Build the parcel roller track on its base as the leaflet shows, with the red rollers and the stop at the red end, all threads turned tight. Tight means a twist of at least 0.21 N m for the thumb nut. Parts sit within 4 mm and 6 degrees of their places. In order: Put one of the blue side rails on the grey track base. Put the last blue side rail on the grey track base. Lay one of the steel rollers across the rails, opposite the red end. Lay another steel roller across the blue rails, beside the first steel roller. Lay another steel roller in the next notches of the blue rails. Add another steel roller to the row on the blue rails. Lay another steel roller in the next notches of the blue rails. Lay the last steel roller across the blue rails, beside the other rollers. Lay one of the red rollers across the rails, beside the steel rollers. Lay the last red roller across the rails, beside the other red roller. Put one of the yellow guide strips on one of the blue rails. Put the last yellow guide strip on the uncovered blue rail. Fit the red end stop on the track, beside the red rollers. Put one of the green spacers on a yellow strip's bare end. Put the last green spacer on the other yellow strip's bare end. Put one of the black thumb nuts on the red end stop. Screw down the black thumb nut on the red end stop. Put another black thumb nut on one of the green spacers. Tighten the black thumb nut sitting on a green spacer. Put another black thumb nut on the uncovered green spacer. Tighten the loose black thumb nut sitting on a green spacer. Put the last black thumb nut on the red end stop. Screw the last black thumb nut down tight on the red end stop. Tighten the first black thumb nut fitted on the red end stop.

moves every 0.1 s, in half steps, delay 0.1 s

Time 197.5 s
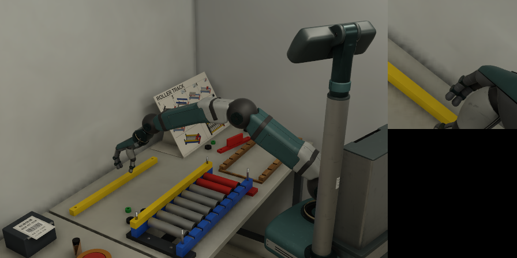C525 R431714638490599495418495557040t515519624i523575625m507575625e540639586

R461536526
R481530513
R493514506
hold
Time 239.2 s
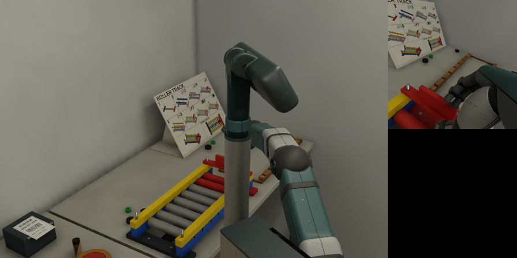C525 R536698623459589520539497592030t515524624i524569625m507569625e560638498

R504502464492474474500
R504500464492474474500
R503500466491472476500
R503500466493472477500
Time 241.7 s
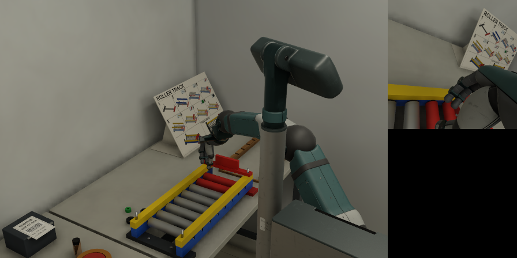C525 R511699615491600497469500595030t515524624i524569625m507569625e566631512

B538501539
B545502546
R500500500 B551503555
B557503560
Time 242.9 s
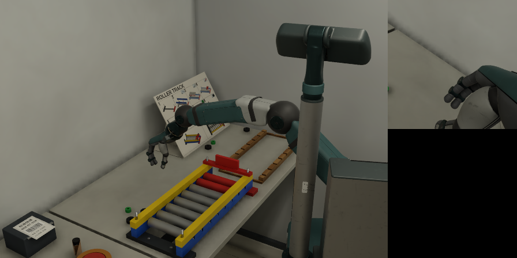C525 R465700617494600492424500565030t515524624i524569625m507569625e566631558

B560504563
B555504558
B550503552
R500500500 B543503544
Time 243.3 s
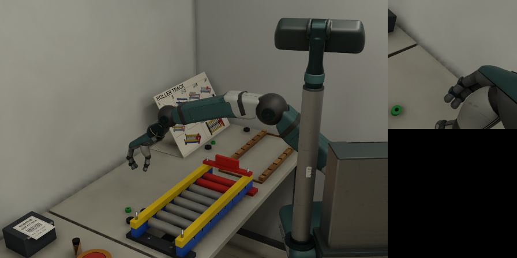C525 R449700611496599491412500548030t515524624i524569625m507569625e559631574

B536502537
B528502528
R502500501 B520501519
B512501511
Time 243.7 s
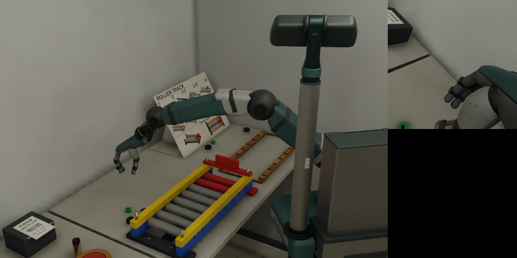C525 R440700607497600491407500537030t515524624i524569625m507569625e554631583

R502498501
hold
hold
hold
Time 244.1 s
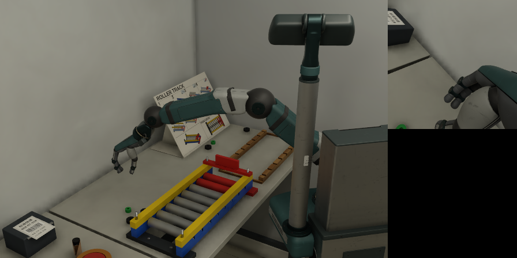C525 R439700607497600491407500536030t515524624i524569625m507569625e553631585

hold
hold
hold
hold
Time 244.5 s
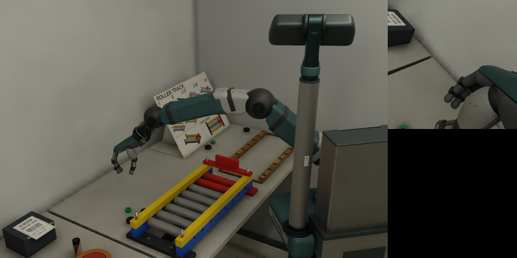C525 R439700607497600491407500536030t515524624i524569625m507569625e553631585

hold
R501502494503496499500
R502510487503492499500
R501542478505488498500
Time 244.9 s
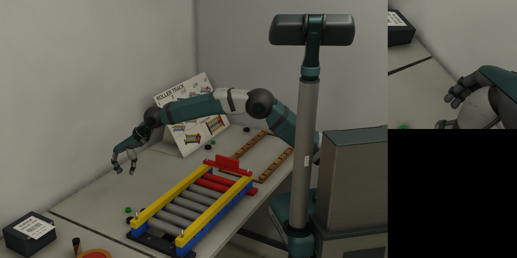C525 R439700606497600491406500534030t515524624i524569625m507569625e553631584

R501574474507484499500
R502588472509484500500
R502586472509484500500
R502572477505488498500
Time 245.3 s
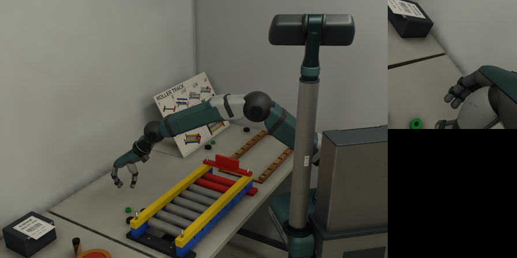C525 R439714601499600497403500524030t515524624i524569625m507569625e551633583

R500552487503492499500
R503528495
hold
R500498500500500500500
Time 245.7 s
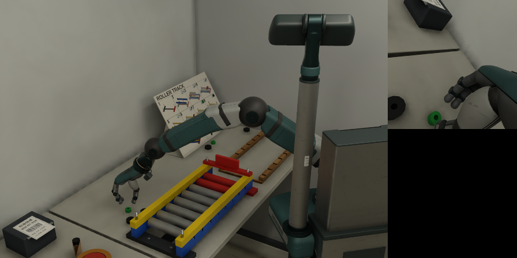C525 R439726598500600500402500518030t515524624i524569625m507569625e548637582

hold
R500502500
R500518500
R500534500
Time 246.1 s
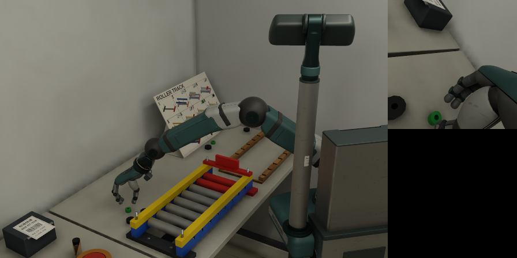C525 R439726598500600500402500518030t515524624i524569625m507569625e548637582

R500538500
R502532501
R502518501
hold
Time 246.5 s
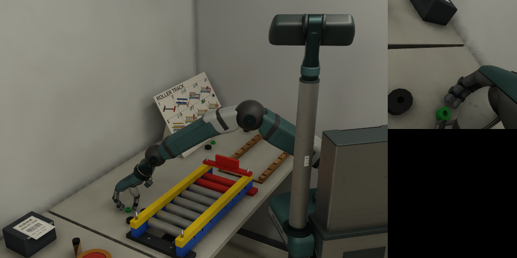C525 R439733598500600500402500518030t515524624i524569625m507569625e546640582

hold
hold
R500500500t500506500i500495500m500495500
hold
Ri500495500m500495500
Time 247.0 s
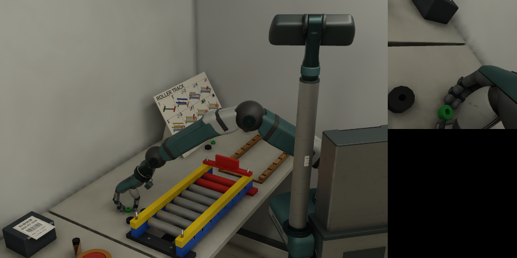C525 R439734598500600500402500518026t515527624i524567625m507567625e545640582

Rt500504500i500495500m500495500
Rt500504500i500495500m500495500
Rt500504500i500495500m500495500
Rt500501500i500499500m500499500
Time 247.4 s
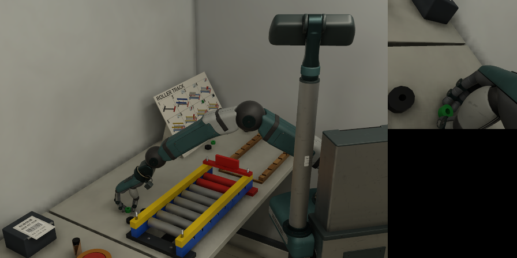C525 R439734598500600500402500518016t515530625i524562626m507562626e545640582

Rt500507498i499497499m500498499
Rt501513496i499494498m499495498
Rt502517494i499492497m499493496
R501488498t502515495
R503468499t501513496i499491497m500493497
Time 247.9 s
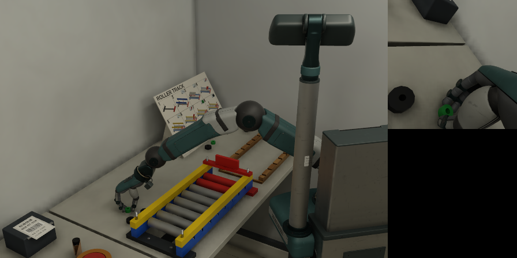C525 R439734598500600500402500518014t515532624i524562626m506561625e545640582

R510448487500498500500t501510497i499492498m500495499
R524436472500496500500
R537436454500494500500t501511497i498493498
R550446437500490500500
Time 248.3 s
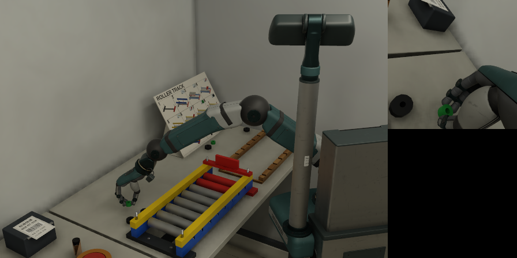C525 R442724595500600500401500517014t515532624i525561626m506560625e550634581

R556456429500488500500t501513496i498492497m500494497
R560462424500488500500t501515496
R561470423499488497500t502516495i499491497m500493497
R562474421499486497500
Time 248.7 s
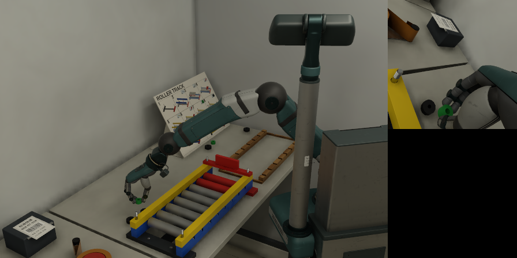C525 R453714580499600500400499509013t515532624i524561625m507560625e562621574

R561476418500486500500
R563476419500486500500
R563476419499484497500
R560476420499484497500
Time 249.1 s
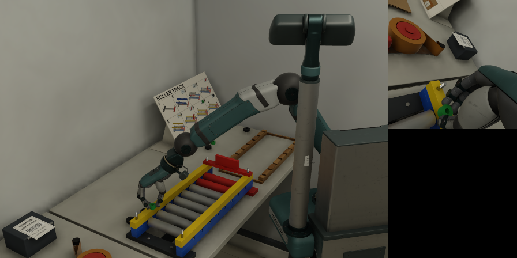C525 R467708563499600500400499498013t515532624i524561625m507560625e574613569

R559480422498484499500
R557484425500484500500
R553488430501484498500
R549494433499486497500
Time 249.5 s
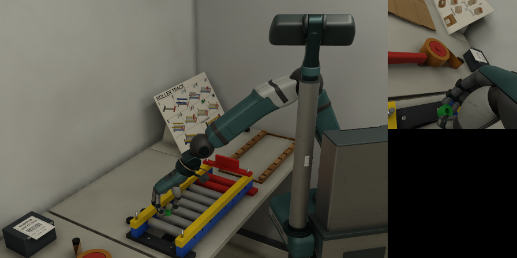C525 R480704547499600500401499486013t515532624i524561625m507560625e585608565

R543504443498488499500
R530516459500490500500t502514496i498492498m499495498
R516520475t502512497i498493498
R506512487m499496498
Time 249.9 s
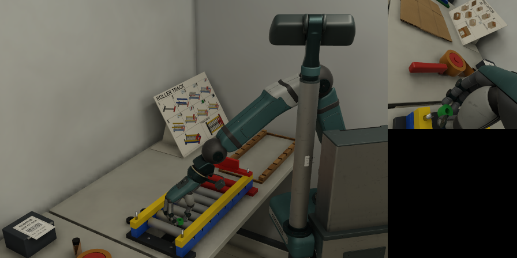C525 R489704535499600500403499476013t515532624i524561626m507560625e590606563

R503502495
R502498496500500500500t501512497
hold
R500500500
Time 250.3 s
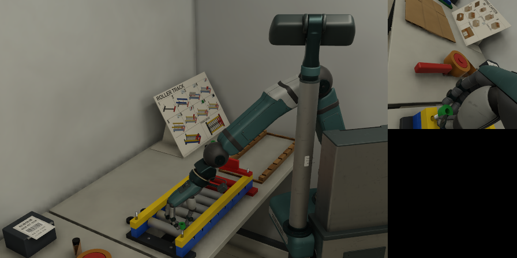C525 R490706534500600500403500475014t516532625i524561626m506560625e589606563

hold
R501504503496506500500
R499508502493510501500
R499510502
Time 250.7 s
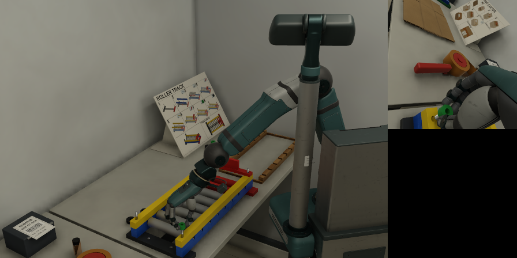C525 R490707534500600498402499478014t516532625i524561626m506560625e589606563

R500512500497502501500
R502512501
R502510501
R500506500500500500500
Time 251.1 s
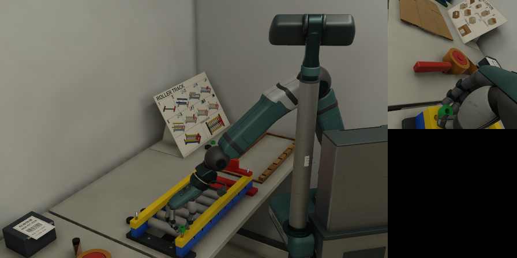C525 R490709534499600496402498480014t516532625i524561626m506560625e588607563

hold
hold
R499506497
R497512496
R497512496
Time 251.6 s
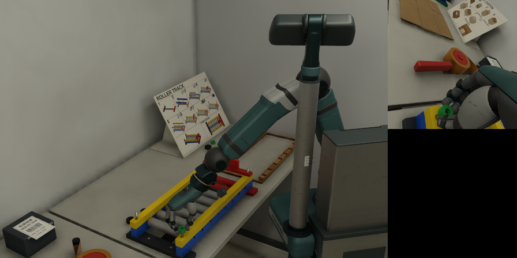C525 R489710534499600496402498480014t515532625i524561626m506560625e587607563

R499508497t501514496
R503504504t501516495i499492498m500496499
R506504507t502518494i499491497m500495498
Rt501514495i499492497m500495498
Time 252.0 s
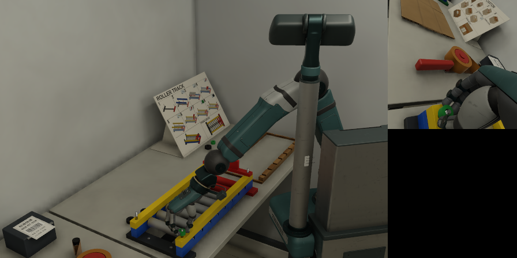C525 R489712534499600496402498480014t515532625i524561626m506560625e586608562

Rt501511496i499492497m500496498
R499502497t501510497
R494504493
Rt501511497
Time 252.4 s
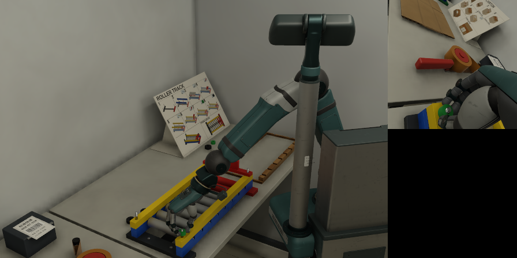C525 R490713534499600496402498480014t515532624i524561626m506561625e586608562

R501502498t502513497i498493498m500496499
R502504501t503515496i498493498m500496499
R501506503t503517495i498492497m500495498
R502508501t502512497i499493498m500496499
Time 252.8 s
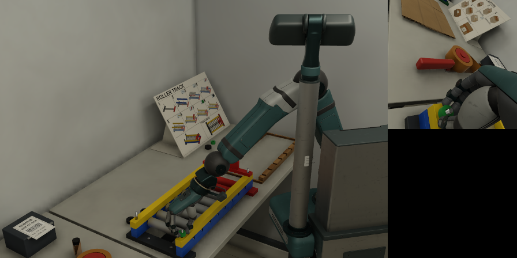C525 R489713534499600496402498480014t514532624i524561626m506560625e586608562

R502510501
R500506500
hold
hold
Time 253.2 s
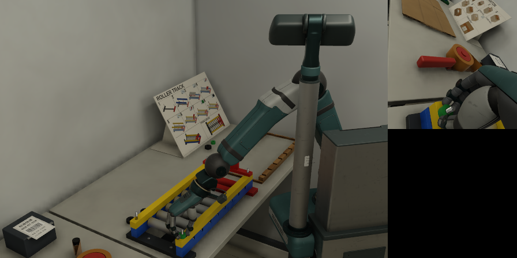C525 R490715534499600496402498480014t515532624i524561626m506561626e585608562

Rt501509497i499494498m500497498
Rt500503499i500498499m500499499
Rt500499500i500501500m500501500
Rt500497500i500503500m500503500
Rt500495500i500505500m500505500
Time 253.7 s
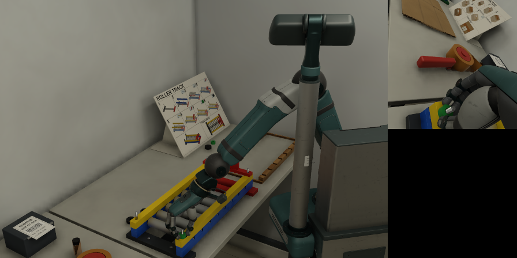C525 R490715534499600496402498480015t514531624i524562626m506561625e585608562

Rt500492500i500509500m500509500
Rt501495500i500506500m500507500
Rm500504500
Ri499500500
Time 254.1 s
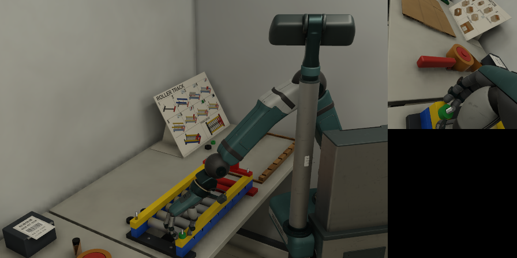C525 R490715534499600496402498480030t515524625i524570626m506569625e585608562

Rm500499500
R502496501i500499500
R501482507500502500500
R502466519500504500500
R508468548498512499500
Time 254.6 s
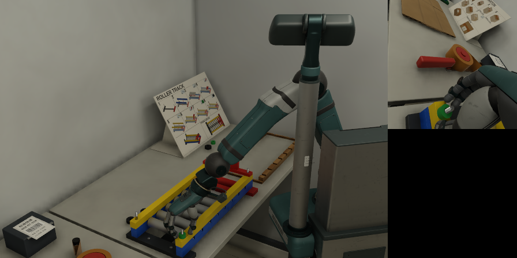C525 R490713534499600496402498481030t515524624i524569626m506569625e586608562

R513480579498518499500
R515488595498522499500
R516492603498524499500
R518494608500526500500
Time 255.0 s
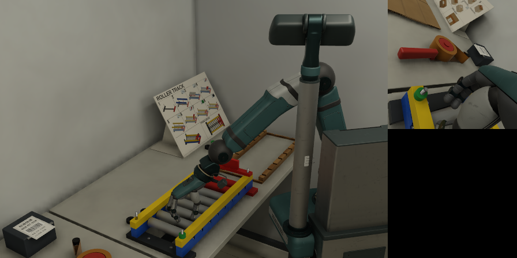C525 R492708549499600495400499493030t515524624i524569626m506569625e593605567

R517496610500526500500
R518496612500528500500
R517496614500528500500
R518498612500528500500
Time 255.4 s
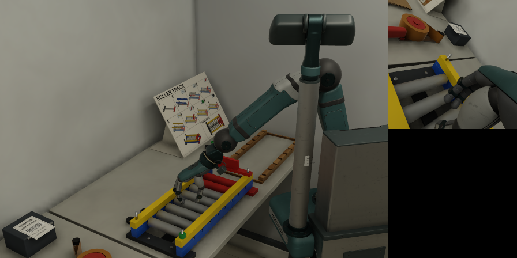C525 R496707571498600494401498513030t515524624i524569626m506569625e598604570

R518498612500528500500
R519496615500528500500
R519496615500528500500
R519496615500528500500
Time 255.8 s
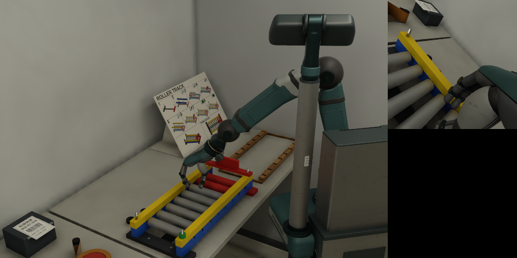C525 R500707594496600494406499534030t515524624i524569626m506569625e600604573

R519498615500528500500
R520498613500528500500
R520496613500526500500
R521496614500526500500
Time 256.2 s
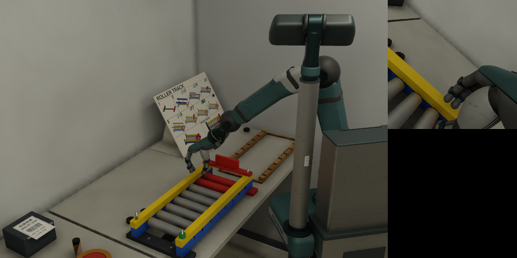C525 R504706618495600493415499553030t515524624i524569626m506569625e599604577

R520498616500526500500
R521498614500524500500
R520496613500524500500
R522496612501522503500
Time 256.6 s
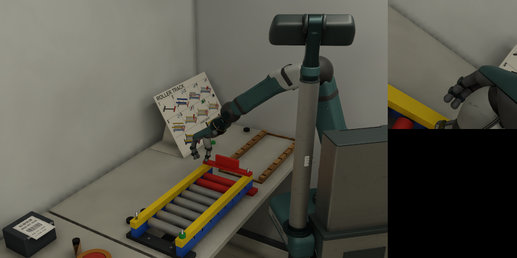C525 R508705641494600493427500568030t515524624i524569626m506569625e595606584

R522498612501522503500
R520496611500520500500
R520496611500520500500
R520498611501520503500
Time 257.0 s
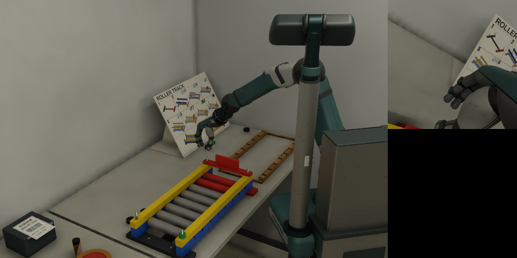C525 R512704664492599494439500579030t515524624i524569626m506569625e591609593

R521498610501518503500
R521496610500518500500
R521496610500516500500
R521498610502516501500
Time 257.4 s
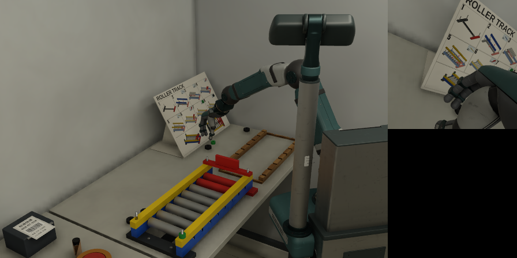C525 R516704688490599494451500587030t515524624i524569626m506569625e588615605

R520500607501516503500
R519506604501514503500
R518516602502512501500
R517530594502512501500
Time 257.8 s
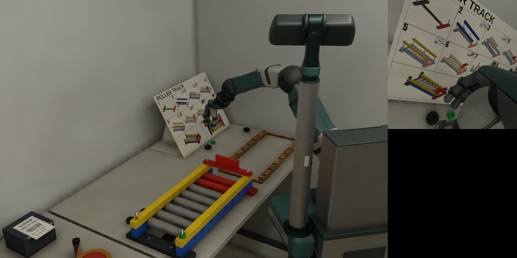C525 R520704711489599495461500592030t515524624i524569626m506569625e585624618

R516546583499510502500
R512564563501508503500
R509574546502506501500
R506568525
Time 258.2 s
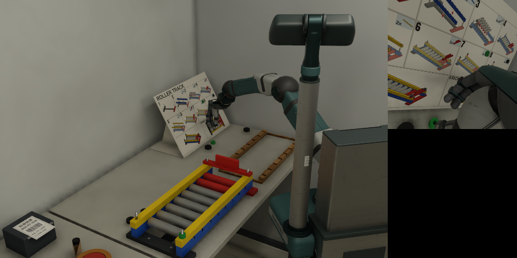C525 R523714729488599495469500595030t515524624i524569626m506569625e583637630

R504554511
R503530504
hold
hold
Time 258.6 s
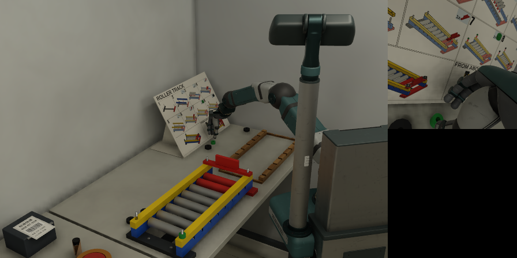C525 R524725733488599496470500595030t515524624i524569626m506569625e581644635

hold
R501520498
R503538499
R503542499
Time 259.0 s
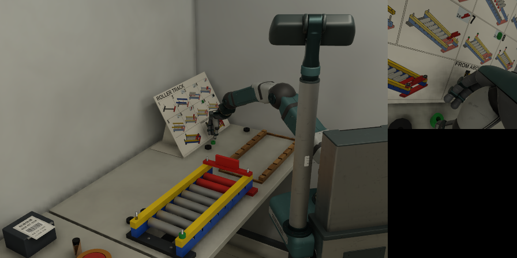C525 R524727733487599496470500595030t515524624i524569626m506569625e581645635

R500532500
R500518500
hold
hold
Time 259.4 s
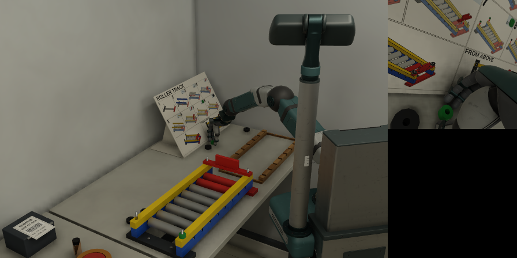C525 R524734733488599496470500595030t515524624i524569626m506569625e581647636

Rm500501500
Rt500505500i500494500m500496500
hold
Rt500505500i500494500
Rt500505500i500494500m500496501
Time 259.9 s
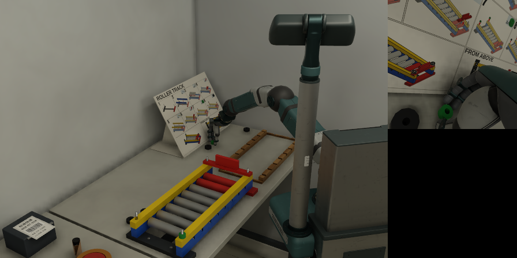C525 R524734733488599496470500595024t515527624i524565626m507566625e581647636

Rt500504500i500494500m500496501
Rt500504500i500493500m500495500
Rt500499500i499499499m500494500
Rm500494500
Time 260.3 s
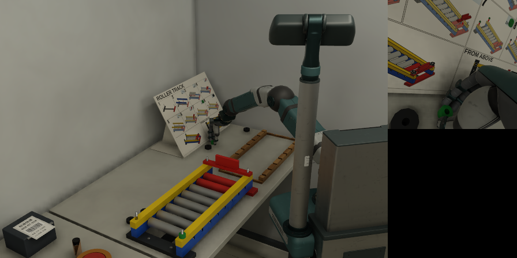C525 R524734733488599496470500595016t515530625i525560626m507562626e581647636

Rt501507498i499495498m500499499
Rt501515496i499492498m500498498
Rt501520494i499489497m499496497
Rt501515496i498492498m499496498
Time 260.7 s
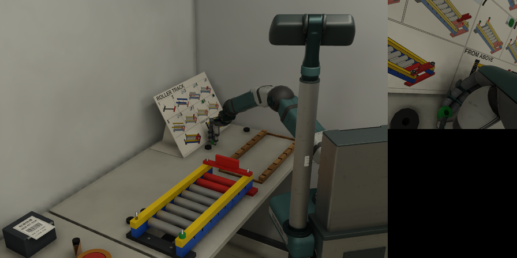C525 R524734733488599496470500595015t515529625i524559626m507560625e581647636

R500498500t502513497i498492498
R498480495m500495498
R493460486i498491497
R484452459500496500500t504513496
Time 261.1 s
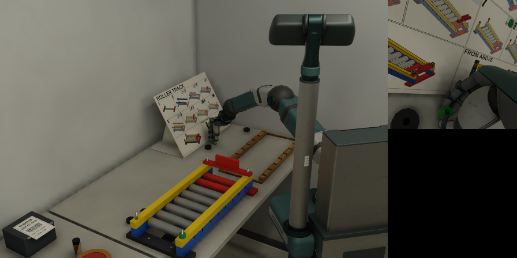C525 R524732732487599496470500595013t513531624i524559626m506560625e581646636

R473456432500490500500t504514496
R464466412500488500500i498491497
R461476404500486500500t504515496i498490497m500494498
R458482401498486499500t504517495i498489496
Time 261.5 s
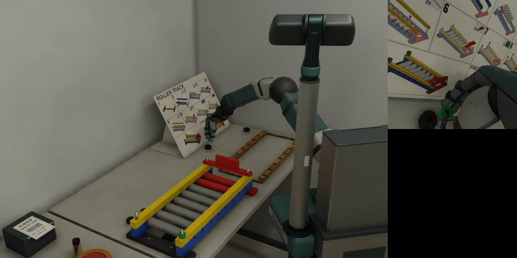C525 R519723719487599496464499593013t514531624i524558626m506560625e581635627

R458486401498486499500
R458488401498484499500
R457488400498484499500i497489496m499494497
R457488400500484500500
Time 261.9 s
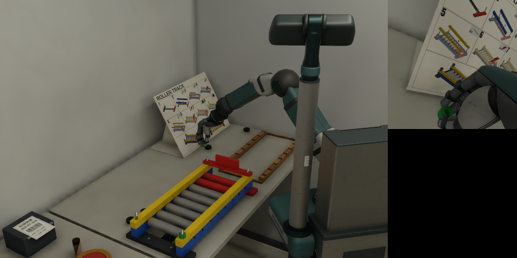C525 R510720697488599494454500589013t514531624i525558626m506560625e580625616

R457488400500482500500
R457486400500482500500
R457488398498482499500
R457488398498482499500
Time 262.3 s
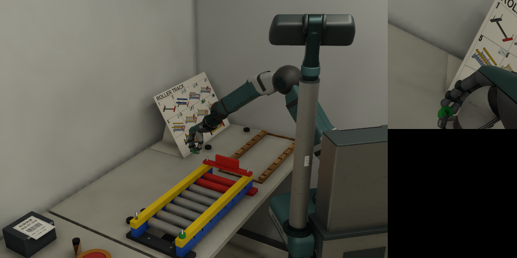C525 R501717676489599493442499582012t514531624i525558626m506559625e579619605

R456488397498482499500
R456488397500480500500
R457488398500480500500
R457488398498480499500t505517494i497488495
